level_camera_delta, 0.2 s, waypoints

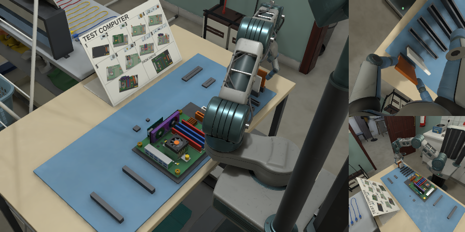R 349 973 1199, 0 100 0, -74 0 67, 67, tips 0 -43 158, 124 0 138, 0 44 158, -124 0 138. Base. Camera 1070, 0 72 70, 100 -1 0

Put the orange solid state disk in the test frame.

R500500500500500500483t500511496i500500501m500482494r504500503
